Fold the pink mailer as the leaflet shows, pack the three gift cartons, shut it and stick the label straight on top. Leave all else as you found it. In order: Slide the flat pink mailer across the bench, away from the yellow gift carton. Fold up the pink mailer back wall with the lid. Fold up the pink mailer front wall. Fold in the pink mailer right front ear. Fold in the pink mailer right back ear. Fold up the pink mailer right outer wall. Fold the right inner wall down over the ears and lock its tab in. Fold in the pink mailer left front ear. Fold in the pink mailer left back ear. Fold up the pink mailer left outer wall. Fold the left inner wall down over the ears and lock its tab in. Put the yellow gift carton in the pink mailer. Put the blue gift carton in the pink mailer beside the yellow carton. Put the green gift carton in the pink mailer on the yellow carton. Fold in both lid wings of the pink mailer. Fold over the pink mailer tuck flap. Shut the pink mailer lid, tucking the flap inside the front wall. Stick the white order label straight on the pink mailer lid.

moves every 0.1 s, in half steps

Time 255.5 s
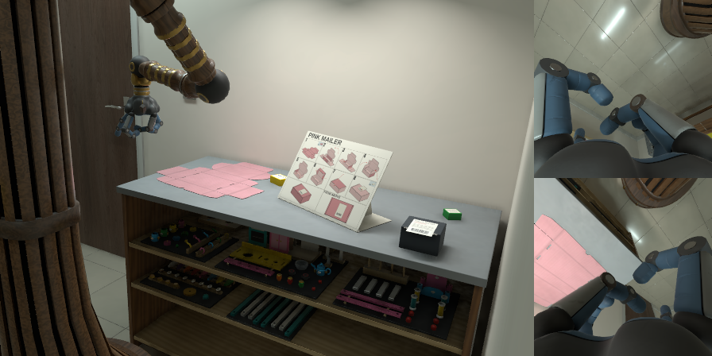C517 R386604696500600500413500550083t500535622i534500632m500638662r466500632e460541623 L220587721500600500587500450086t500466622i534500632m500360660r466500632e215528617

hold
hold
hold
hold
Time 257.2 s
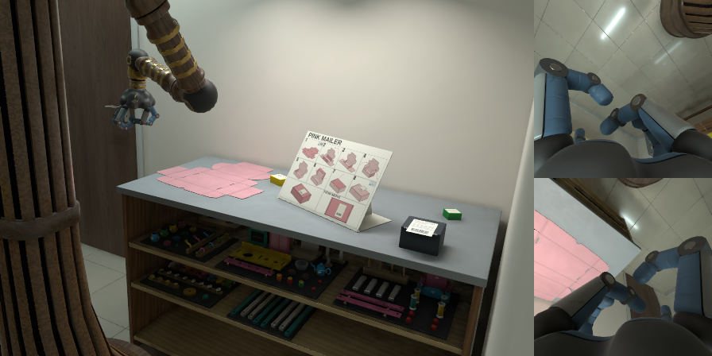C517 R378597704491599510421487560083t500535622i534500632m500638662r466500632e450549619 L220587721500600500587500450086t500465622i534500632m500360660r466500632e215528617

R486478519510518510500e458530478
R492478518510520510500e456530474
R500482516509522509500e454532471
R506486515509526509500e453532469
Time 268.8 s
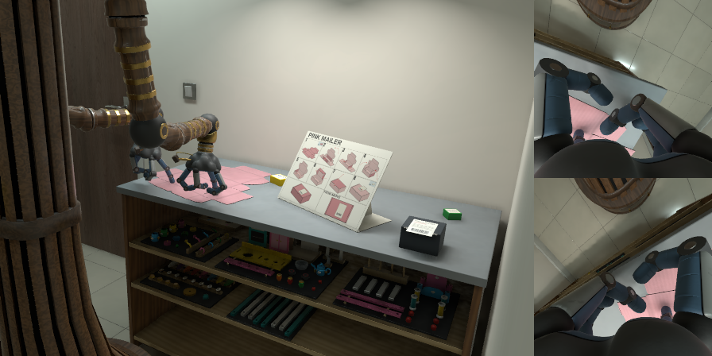C517 R443651666492597478534523591085t500535622i534500632m501639661r466500632e417570583 L376651712482597485423477440089t500465622i534500632m500357659r466500632e318569647

R468504435494494501500m497498501 L460504428497496504500m497504503
R468506438494494501500m498499500 L460504428497496504500
R469504440m500499500 L460502428496496505500m500504503
R469504440495496503500m502500500 L462502427496494505500m503504503
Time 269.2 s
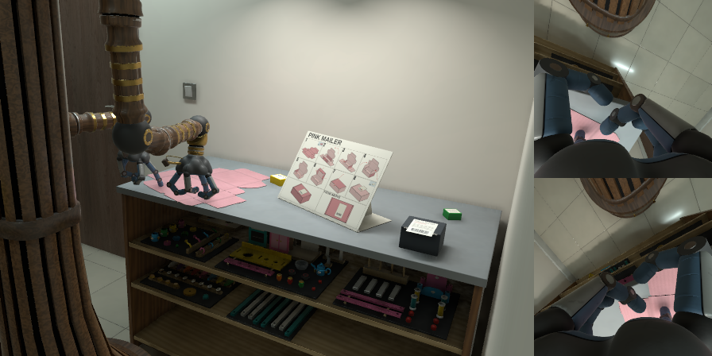C517 R437651654493597478530523593085t500535622i534500632m498639661r466500632e408571571 L367651697482597485425477438089t500465622i534500632m497357659r466500632e310571632

R469504440494494501500m504501500 L463502429497494504500m506504503
R471504445494494501500m506502499 L465502437497496504500m507504503
R481502467m507500500 L479502462m507504503
R493502488m506496502 Lm504504503
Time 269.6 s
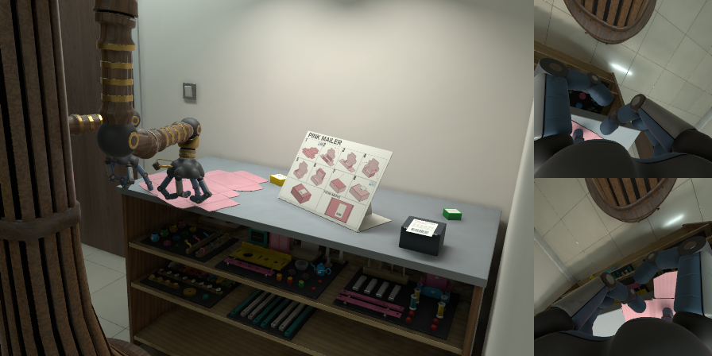C517 R432651644494597478528523593089t500535622i534500632m502643658r466500632e402571562 L361651686483597485428477435088t500465622i534500632m503357659r466500632e304571620

Rm503496502 Lm500504503
Rm498496502 Lm495504503
R498504488m494496502 L508504498m493504503
R504506466m493496502 L530506497m493504503
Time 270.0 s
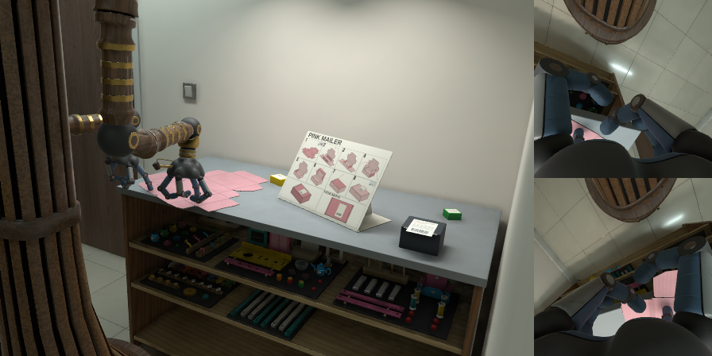C517 R432651644494597478527523593086t500535622i534500632m503640660r466500632e402571562 L362651686483597485428477435086t500466622i534500632m501360660r466500632e304571620

R509508454m493497502 L545508498m493504502
R505508468m493498501 L531506499m496502501
R501506486m494499500 Lm500503501
Rm495498501 Lm505500500
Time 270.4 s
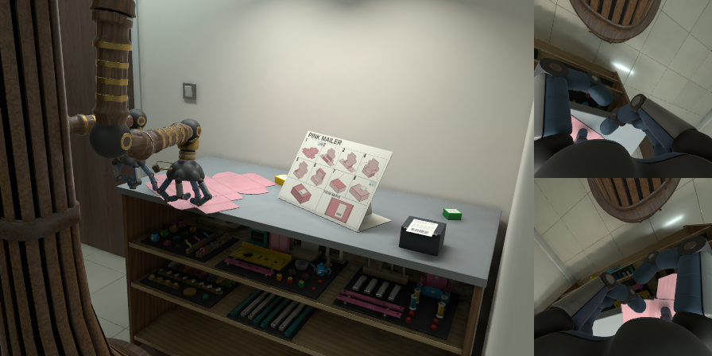C517 R433652639494598479526522594086t500535622i534500632m498640660r466500632e399571558 L368651686483598486427478435083t500466622i534500632m495362662r466500632e306571624

Rm497498501 Lm507497498
R501500493m499498501 L499500498m507496498
R500482496496504500500m501498501 L504478503497504502500m507496498
R498470505500508500500m503498501 L510464522500510500500m507496498
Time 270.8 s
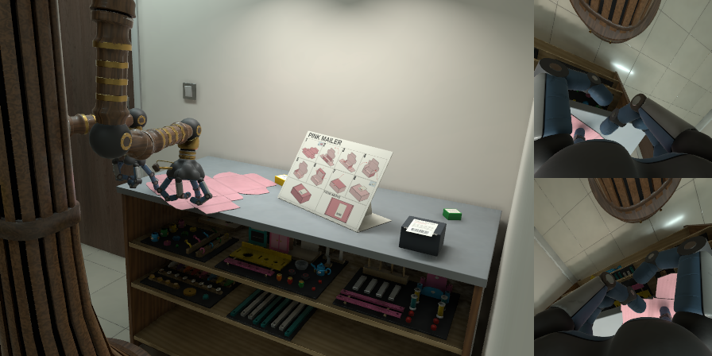C517 R433650639494598479526522594084t500535622i534500632m497638661r466500632e399571557 L368650687484598485427478435086t500465622i534500632m502359660r466500632e306572624

R490476526502524499500m503501500 L521476562502522499500m501499499
R482490546500538500500m502502499 L533496596500534500500m497501500
R482500558500544500500m500502499 L539502611500538500500m495502501
R486504561500544500500 L542502612500536500500
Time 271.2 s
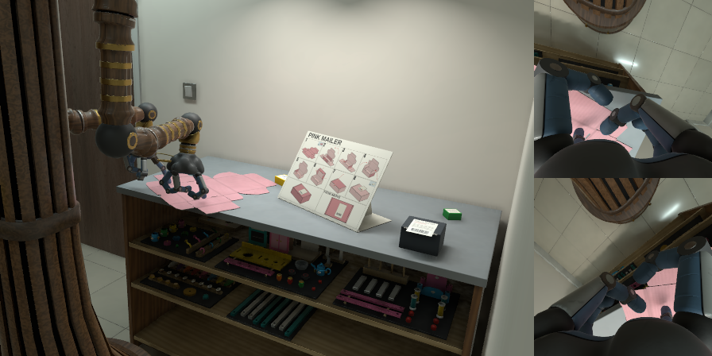C517 R430647648490598482549521585085t500535622i534500632m500640661r466500632e402571563 L375647705481598490414479453086t500465622i534500632m502360661r466500632e315570639

R488506552498538501500 L542500607502536499500e545476601
R489510538497530504500 L538502593502532499500
R494514517497516506500 L521512557499520503500
R497518502495504507500 L510520522498508508500
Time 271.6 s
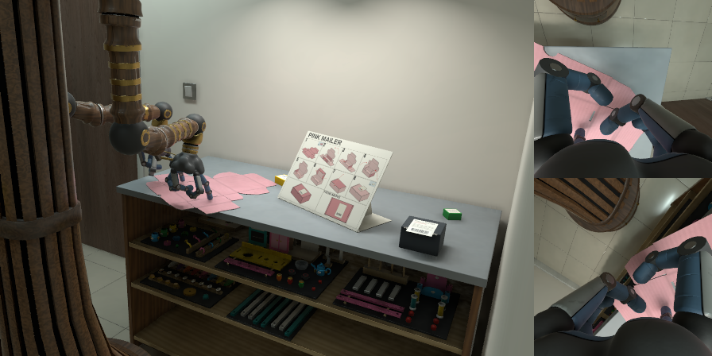C517 R428650657484597482566525571086t500535622i534500632m500640661r466500632e408571571 L383649726477597493406476474086t500465622i534500632m500360660r466500632e324565659

R498520497495500507500 L502524503499502510500
R498522497493500508500 L499524498500500509500
R500522496m501499501 Lm498499500
Rm501497502
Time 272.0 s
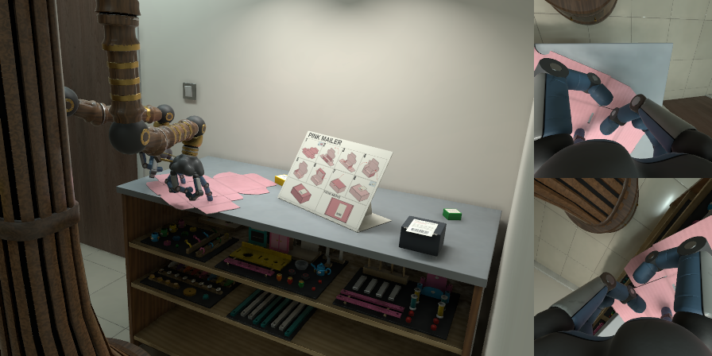C517 R428651657484597483567523571088t500535622i534500632m500642659r466500632e408571571 L383651726477597495406476475087t500466622i534500632m501359660r466500632e326563661

Rm502496502 Lm497501501
R502516495488496511500 L496516489494496515500m496502501
R500516484486488512500m501496502 L480516465494490515500m496502501
R501516472486480512500m501498501 L464516444493482516500m496504502
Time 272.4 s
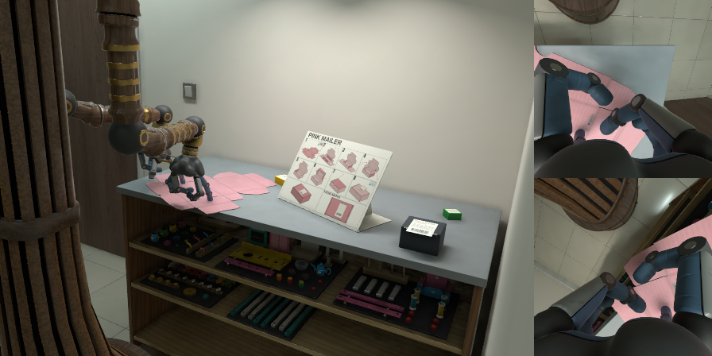C517 R429652657486598484565522573085t500535622i534500632m500640661r466500632e407571570 L383652724479597494406478473089t500466622i534500632m497357658r466500632e324565658

R499516469486476512500 L454514434494480517500m500504502
R496514468484476512500m502498501 L451512429494480517500m505504503
R497514470484476512500m502496502 L452514426493478516500m507504503
R498514471484476512500m503495503 L455514429492478514500m507504503
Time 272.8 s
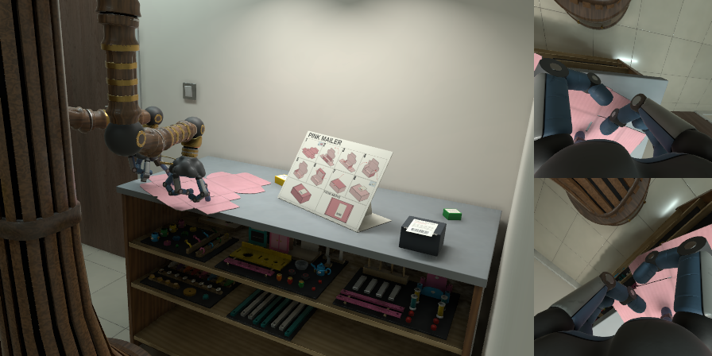C517 R430652652489598481552522582088t500535622i534500632m499642659r466500632e405571567 L374652712479597490412477458092t500465622i534500632m497354657r466500632e317569645

R500514475485476511500 L458514429492480514500m507504503
R498516476485474511500m505495503 L462512427492482514500m507505503
R497514479484474509500 L463512426489482513500m506505503
R495514480484474509500m506494504 L463512426489480513500
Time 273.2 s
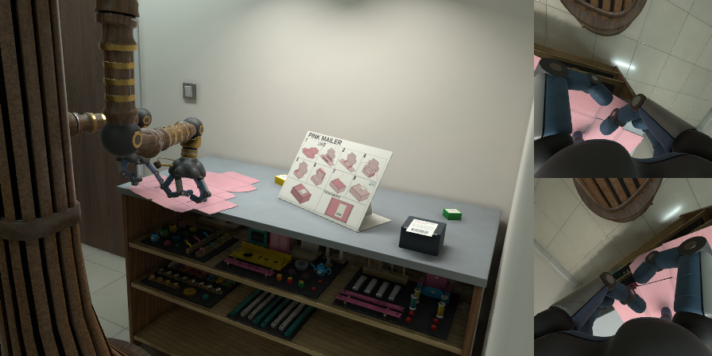C517 R432652649492598480539522589087t500535622i534500632m499642659r466500632e404571565 L367652699481597487420477444093t500465622i534500632m502353656r466500632e310571632

R496514481484472509500m507494504 L465512425489480513500m504505504
R495514482483474507500 L470512434489484513500m500505504
L481512458m497505504
L491512480m494506505
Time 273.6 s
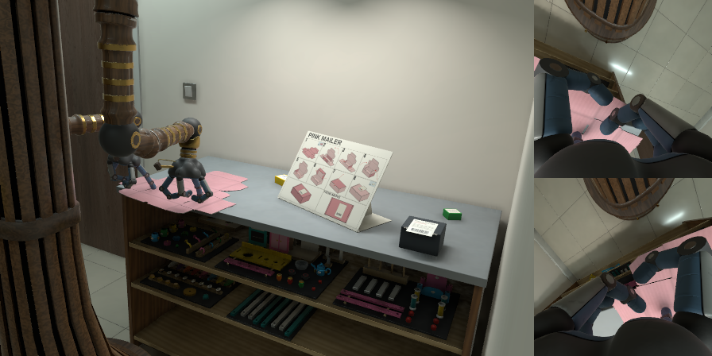C517 R433652647495598479528522593088t500535622i534500632m499642659r466500632e403571564 L362652688482597484428476435094t500465622i534500632m502352655r466500632e306571622

R492514493m507494504 Lm493506505
Lm493506505
R489514492483494507500m507493504 L491512491490502510500m495506505
R483514494482502508500 L482512489490508510500m499506505
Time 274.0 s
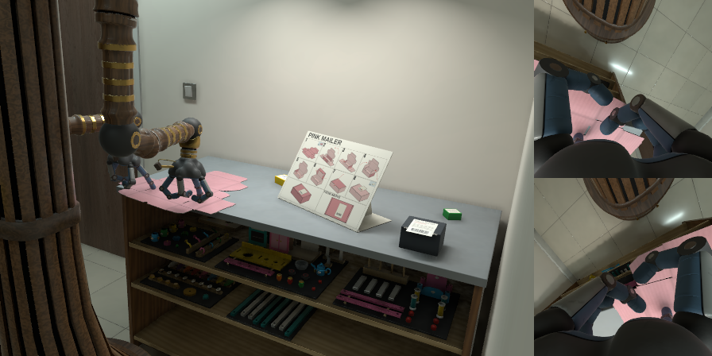C517 R433652647494598479529522593088t500535622i534500632m500642659r466500632e403571564 L362652688482597485426477437095t500466622i534500632m496351654r466500632e306571622

R480514493482504508500 L479512482488510511500m503506505
R489516488483490507500m506493505 L479510463488498511500m507506505
R496516484483480507500m504493505 L483510450490490510500m507506506
Rm503493505 L487512461m507506506
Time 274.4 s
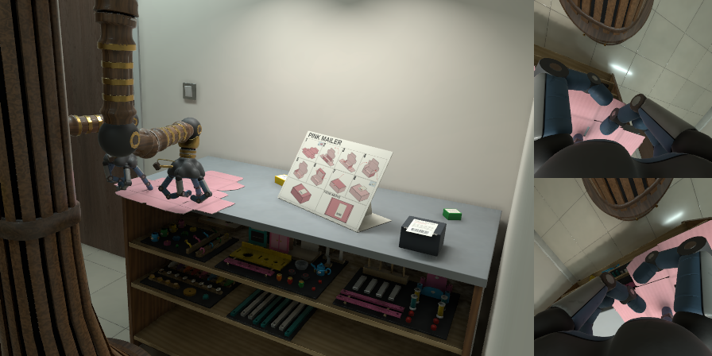C517 R432652646494598479528522593088t500535622i534500632m501642659r466500632e403571564 L359652684482597485427476436097t500466622i534500632m497349653r466500632e303571617

R494514490m502493505 L493510479490500510500m507506506
Lm507506506
Lm507506506
Lm507506506
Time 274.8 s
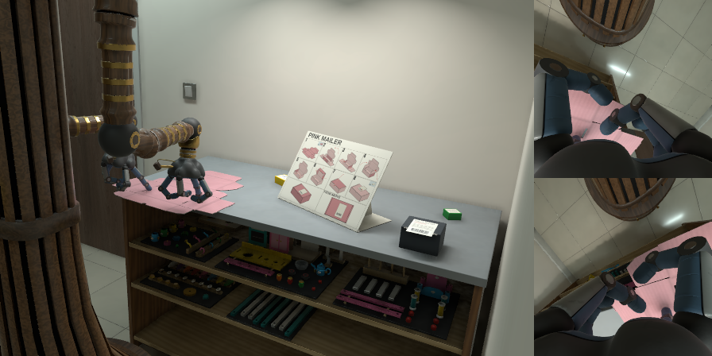C517 R432652646494597478527522594088t500535622i534500632m499642659r466500632e403571564 L358653682481597484429475434100t500465622i534500632m499346649r466500632e303571616

Rm504492505
Rm505492505
Rm506492505 Le505502529
Rm507492505
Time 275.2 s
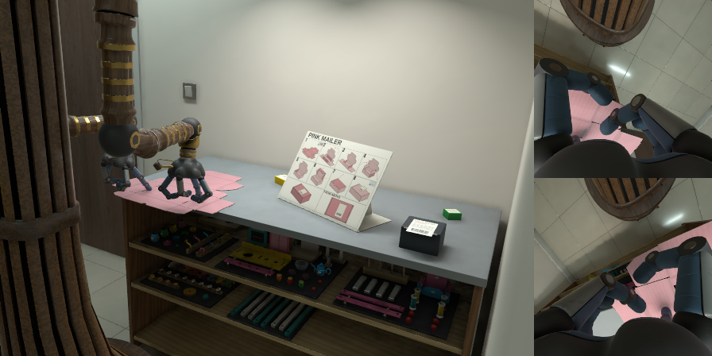C517 R432652646494598479527522594087t500535622i534500632m499642659r466500632e403571564 L358653682481597484429475434100t500465622i534500632m501346649r466500632e302571617

R491514489483494507500 L501506490
R492506491485494506500m507492506 L500496491492506507500m504506506
R495498491489496504500 L501484493496504505500
R496490493492496502500m506491506 L501476497498502501500m500506506
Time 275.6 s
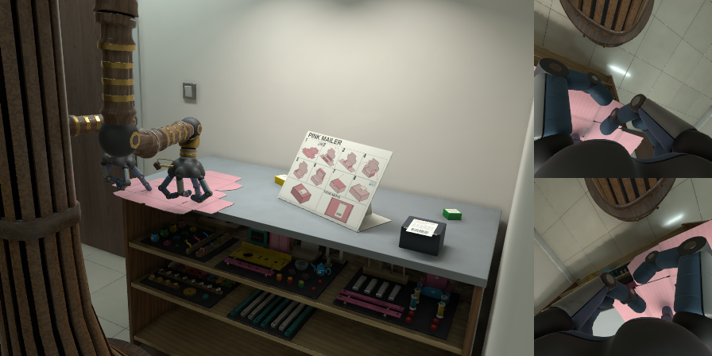C517 R432651646494597478527523594086t500535622i534500632m504640661r466500632e403571563 L358651682481597484429475434096t500465622i534500632m504349653r466500632e302571617

R498484497494498501500m501493505 L505474497502502499500m497504504
R502480499498500501500m494497501 L538486481504508495500m496502501
R512478500504498500500m493504497 L574502465505514493500m497500500
R554484495512480500500m495506496 L591508458506514490500m499500500
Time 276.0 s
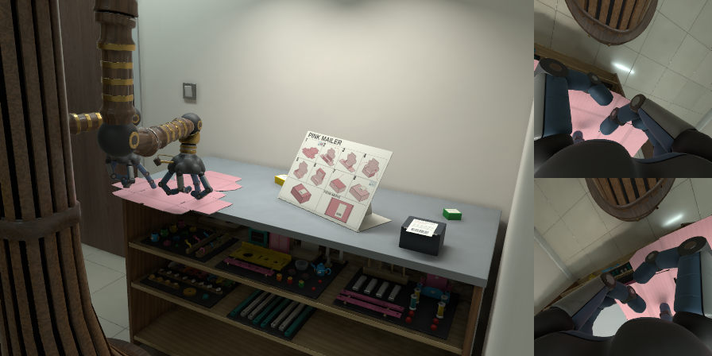C517 R433647646494598479527522594080t500535622i534500632m501634664r466500632e402571563 L367648678484598487424480438093t500466622i534500632m500353656r466500632e302571617

R599490493517462502500m499505496 L596508458506514490500m500502502
R618492494520456503500m500503498 L596510458506516490500m500502501
R620492502521456500500 L589516462508514486500m500501500
R616494515519454501500 L554536474511508482500m500501500
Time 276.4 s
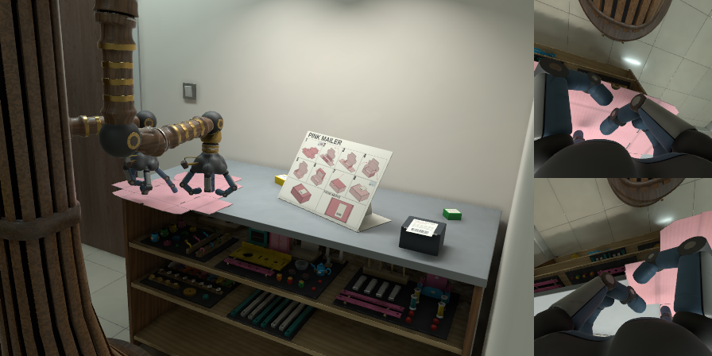C517 R458645646497600492496507600085t500535622i534500632m500639661r466500632e404571563 L388651670490599494417488446091t500466622i534500632m500355657r466500632e306571621

R612498529517452502500 L518554488512504477500m500503502
R606504546516450505500 L500552496515500473500m500504502
R598508560515450506500 L496544500518498471500m500504502e453494448
R591512573516450507500 L497538502520500470500
